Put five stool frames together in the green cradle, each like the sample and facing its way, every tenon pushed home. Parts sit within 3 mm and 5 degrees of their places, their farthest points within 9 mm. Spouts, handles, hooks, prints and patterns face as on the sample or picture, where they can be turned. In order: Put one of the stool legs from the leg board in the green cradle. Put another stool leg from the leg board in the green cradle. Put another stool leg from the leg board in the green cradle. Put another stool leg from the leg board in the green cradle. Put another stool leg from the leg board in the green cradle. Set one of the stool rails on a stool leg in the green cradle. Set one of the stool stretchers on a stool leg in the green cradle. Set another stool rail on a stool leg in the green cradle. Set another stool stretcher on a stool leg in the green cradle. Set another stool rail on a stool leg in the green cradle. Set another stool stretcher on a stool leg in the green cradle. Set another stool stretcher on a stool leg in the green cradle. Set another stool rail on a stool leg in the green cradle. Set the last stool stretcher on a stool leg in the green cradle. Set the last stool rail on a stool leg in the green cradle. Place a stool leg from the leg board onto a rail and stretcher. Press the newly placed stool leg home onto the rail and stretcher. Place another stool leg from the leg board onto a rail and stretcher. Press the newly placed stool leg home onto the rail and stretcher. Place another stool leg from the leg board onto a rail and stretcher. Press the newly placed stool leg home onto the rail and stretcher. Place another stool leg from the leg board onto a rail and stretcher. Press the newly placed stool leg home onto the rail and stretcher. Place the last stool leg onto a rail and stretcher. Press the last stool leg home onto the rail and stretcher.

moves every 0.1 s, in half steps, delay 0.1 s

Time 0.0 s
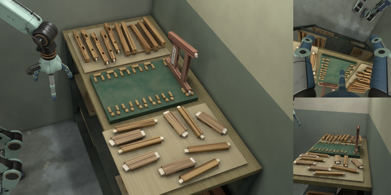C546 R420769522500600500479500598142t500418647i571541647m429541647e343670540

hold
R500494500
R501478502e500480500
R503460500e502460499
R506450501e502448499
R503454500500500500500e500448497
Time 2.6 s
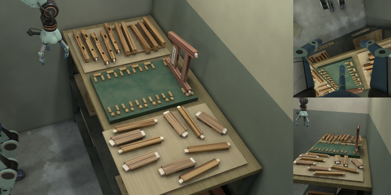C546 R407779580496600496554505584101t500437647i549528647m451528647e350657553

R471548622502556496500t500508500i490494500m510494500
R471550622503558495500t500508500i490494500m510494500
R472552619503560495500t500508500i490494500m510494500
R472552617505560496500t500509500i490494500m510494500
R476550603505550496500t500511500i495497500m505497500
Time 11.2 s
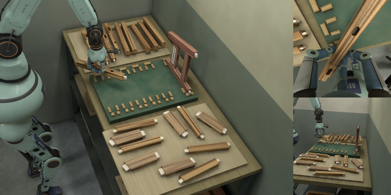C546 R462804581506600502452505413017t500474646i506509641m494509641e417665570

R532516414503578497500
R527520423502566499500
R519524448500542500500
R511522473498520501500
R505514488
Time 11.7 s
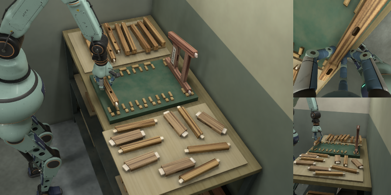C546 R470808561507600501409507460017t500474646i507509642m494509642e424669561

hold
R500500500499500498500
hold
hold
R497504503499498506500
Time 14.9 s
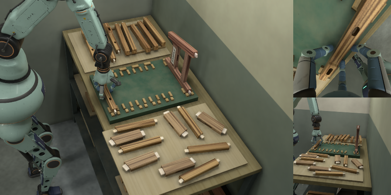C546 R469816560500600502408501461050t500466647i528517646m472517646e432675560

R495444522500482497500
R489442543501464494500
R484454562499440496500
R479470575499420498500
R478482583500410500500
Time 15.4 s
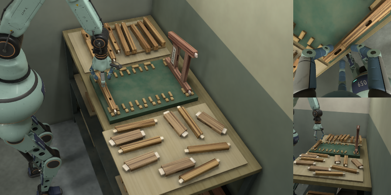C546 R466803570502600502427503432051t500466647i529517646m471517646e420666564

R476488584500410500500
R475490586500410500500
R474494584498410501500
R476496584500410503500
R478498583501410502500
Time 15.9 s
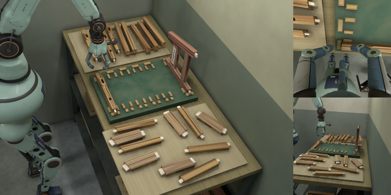C546 R459800593501600501503501400051t500466647i529517646m471517646e415664574

R478500586503410500500
R476504587502410499500
R478504586500410500500
R476504587500410500500
R476508587502410499500
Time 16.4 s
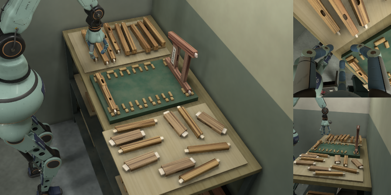C546 R453800616499600501577501436051t500466647i529517646m471517646e413666585

R476510587502410499500
R476512587500410500500
R477514589500412500500
R476520584502422499500
R479522575502436499500
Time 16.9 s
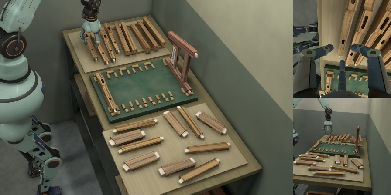C546 R446804640500600500599500514051t500466647i529517646m471517646e412671598

R487526550500460500500
R495526525500480500500
R499516508
R498506501
hold
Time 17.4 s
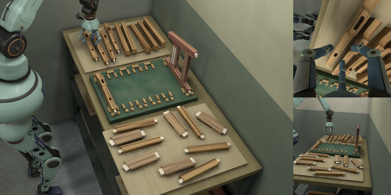C546 R443809650500600499592500540051t500466647i529517646m471517646e412677606

R500500500
hold
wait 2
R497512503
R495524507500502500500
R495528507
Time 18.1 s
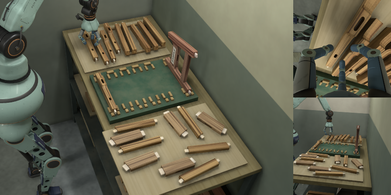C546 R443811650500600500592500539051t500466647i529517646m471517646e413678607

R495526504500502500500
R498516501
hold
R489500496
R480500491
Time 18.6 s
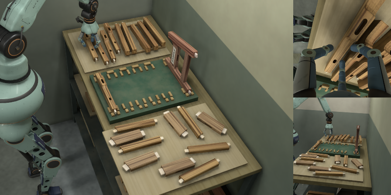C546 R442816651500600500593500538051t500466647i529517646m471517646e414681610

R486506493
R500508500
R504508502i501499501
hold
hold
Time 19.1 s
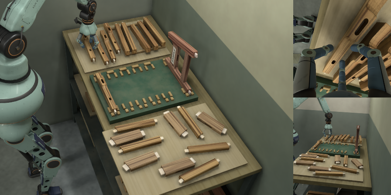C546 R440817650500600500593500538052t500466647i529517647m471517646e414681610

Ri499500500
R500500503
R496508514
R494516524
R493518526
R492514522
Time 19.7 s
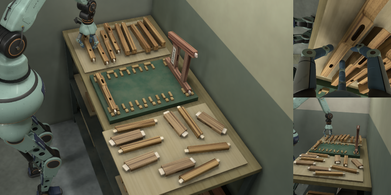C546 R439819653500600500593500538051t500466647i529517647m471517646e414683612

R495508512
hold
hold
Rt500506500i494497500m504497501
Rt500512500i489494500m509494501
Rt500512500i489494500m510494500
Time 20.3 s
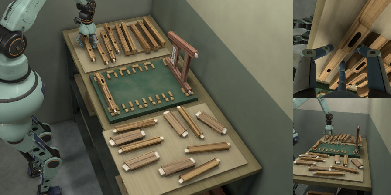C546 R438821655500600500593500538049t500467647i528516647m472517646e413685614

Rt500506500i498499499m505497499
Rt500511495i486490492m513492493
Rt500522488i474482481m525484483
Rt500530481i466477473m532479475
Rt500531481i478480481m522481482
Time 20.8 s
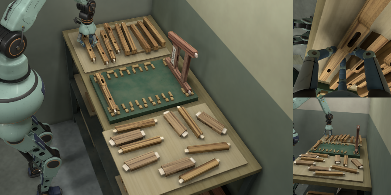C546 R438821655500600500593500538024t500475647i512512643m487512643e413685614

Rt500535479i486479487m514480487
Rt500532482i488478488m513479488
Rm513478487
R500496500t500533481i489477487m512477487
R500478500
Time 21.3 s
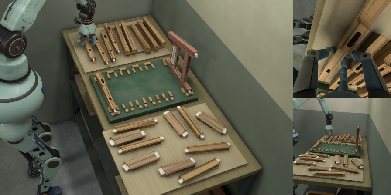C546 R438821655500600500593500538017t500475646i505511641m493511641e413685614

R502458496i490476487m511477487
R510450481500502500500
R521452462t500534480i492475488m509476487
R540462433498500501500
R553474404497498503500i493475489m508475488
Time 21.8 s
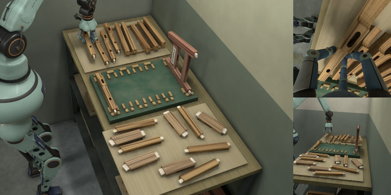C546 R441811651500600500593500537017t500475646i505511641m493511641e412678608

R562482389495496504500t500534479i494475489m507475488
R563486388494496502500i495474489m506475489
R565490387494498502500
R563492388495498504500i497474490m505475490
R563494385
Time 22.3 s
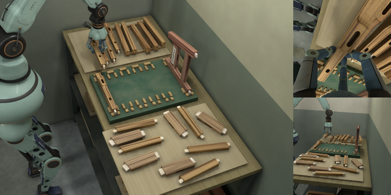C546 R457806623498600497592503539016t500474646i505510641m493509641e418673592

R566494386t500536478i498474491m503475490
R565496387497498500500
R565498387
R565502387497498500500
R563504388497496500500
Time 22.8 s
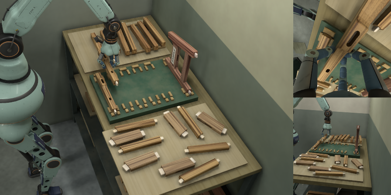C546 R474805593496600496591505541016t500473646i505509642m493509642e426673578

R558508400
R548514416499500498500
R531522446
R517524473498502501500
R506514492
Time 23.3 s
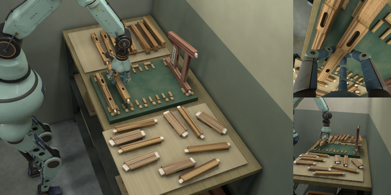C546 R488808569496600495591506542016t500473646i505509642m493509642e435678567

hold
Rt500537477i499475491
hold
hold
R503506500503500495500
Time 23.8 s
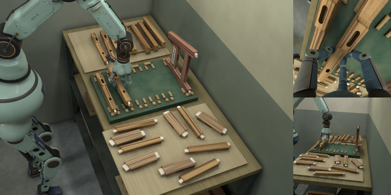C546 R489810568495600495591506541016t500473646i505509642m493509642e436680566

R504512502507500489500
R503516500504500492500t500537476m502476490
R501516502499500496500
R498514504
R497510505
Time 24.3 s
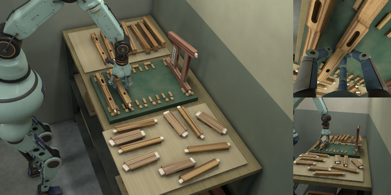C546 R489814568501600497591501541016t500473646i505509642m493509642e437680566

R498510504503500500500
R500510500507500502500
R502510499
R502508499504500502500
hold
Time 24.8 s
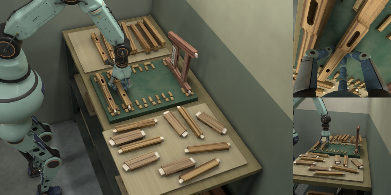C546 R489817569500600500591500541016t500473646i505509642m493509642e439682566

hold
hold
R500500500
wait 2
R500502500t500521491i497490496m504490496
Rt500499500i499500500m501500500
Rt500498500i502501500m498501500
Rt500496500i504501500m496501500
Rt500491500i516507502m485506502
Rt500490500i522508503m480507503
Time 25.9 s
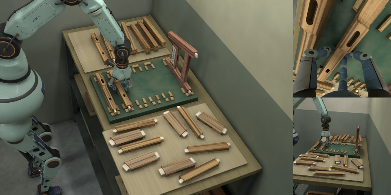C546 R489817569499600501591500541022t500470646i507511642m491510642e439683565

Rt500495500i519506503m483506503
Rt500502500i510502502m491503502
Rt500505500
Ri501500501
R500496500m499500501
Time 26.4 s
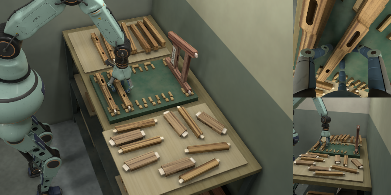C546 R489817569499600501591500541051t500465646i528517646m472517646e439683565

R499478498
R496458501
R487450519500498500500
R479454543i501499500
R469464575
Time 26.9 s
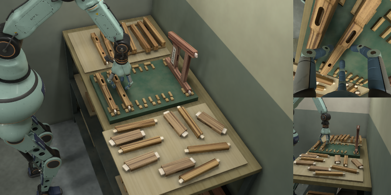C546 R488810570500600501591500542051t500467646i528517646m471517647e434678566

R460476603
R453484619500502503500
R453490625
R453496625
R453498625
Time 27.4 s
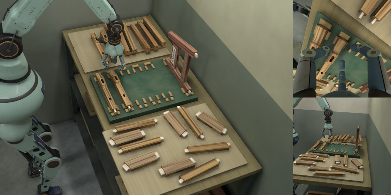C546 R477803597499600500591501541051t500467646i529516646m471517647e426673578

R453500625500502500500
R451502623
R453506625502502499500
R456508619
R460514606502502499500
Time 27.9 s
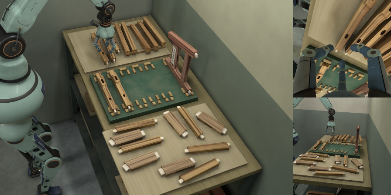C546 R464803630500600499592501540051t500467646i529516646m471517647e420675594

R466520588
R479524556
R492526528503500500500
R498518510
hold
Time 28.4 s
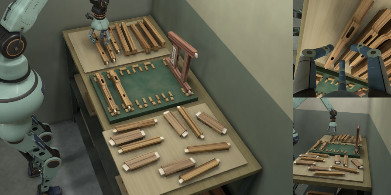C546 R456809650500600499592500539051t500467646i529516646m471517647e418681606

hold
hold
hold
R502514499
R500528497
R500534500
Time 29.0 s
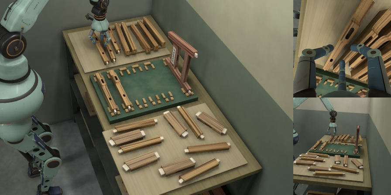C546 R456811650500600500592500539051t500467646i529516646m471517647e419682607

R497528500
R491518495
R484506493
R489506496
R500512500
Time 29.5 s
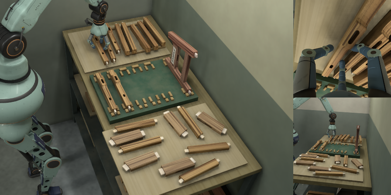C546 R454817649500600500592500539051t500467646i529517646m471517647e420684608

R504520502
R504520502
R503512500
hold
hold
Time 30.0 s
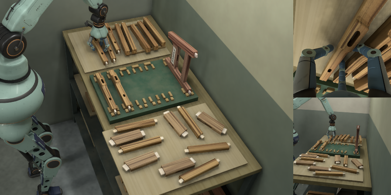C546 R455821650500600500592500539051t500467646i529516646m471517647e421687610

Rt500505500i495498500m505497500
Rt500511500i490495500m511494500
Rt500511500i490495500m511494500
Rt500510500i490495500m506496500
Rt500506497i492495496m508494495
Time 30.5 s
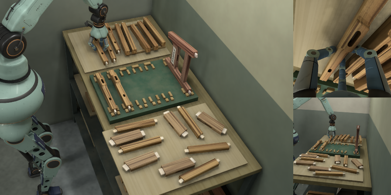C546 R455820649500600500592500539034t500475647i521513647m480514647e421687610

Rt500518490i480486486m522485485
Rt500528482i471479475m532478473
Rt500530482i476481480m525480479
Rt500532482i480482484m519481483
Ri482481485m517481485
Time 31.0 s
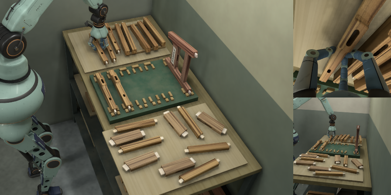C546 R455821649500600500592500539017t500475646i507511640m495511639e421687610

Rm517480484
hold
hold
R500478500t500532482i483480483m517479483
R500456497
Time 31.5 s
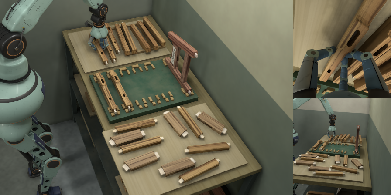C546 R455820649500600500592500539017t500475646i506511641m495511640e421687610

R512444480500502500500
R527446457500504500500
R545454429i483479483m516478483
R562464405497500500500
R571472392496500501500
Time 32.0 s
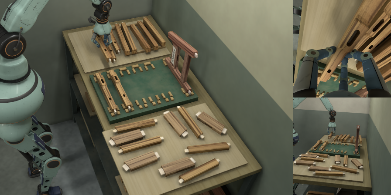C546 R462807638501600500593499538017t500475646i506511641m495511640e420678601

R574480389494500502500
R576486388
R575490386496502501500
R575494386496502501500i484478483m515477483
R575500386497500503500
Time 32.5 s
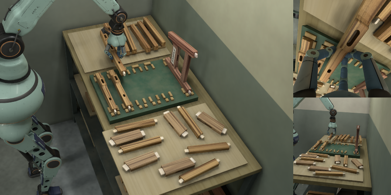C546 R482802608499600497593502537017t500475646i506511641m495511640e427676585

R576506388
R573512390497498500500i484478484m514477484
R566518401497498500500
R555524418
R535528448498500501500
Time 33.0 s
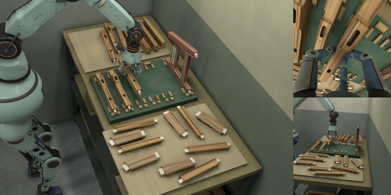C546 R501805580497600496592504538017t500475646i506510641m495510641e438683572

R518526475
R506516492497502500500
Ri486478484m514477485
hold
hold
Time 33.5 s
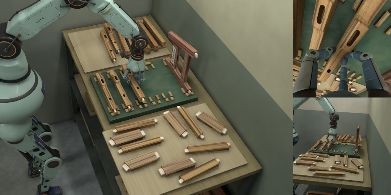C546 R505810574496600495593505537017t500475646i506510641m495510641e443688569

hold
R500508500502498499500i486478484m512477485
R500516500505498496500
R500518500502500496500
R501516502
R498514504
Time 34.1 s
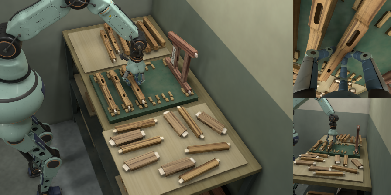C546 R505813574499600496593503538017t500474646i506510641m495510641e444689569

R497510505
R498508504503500500500i487477484m511476485
R498510501504500502500
R500510500505498503500
R502508499
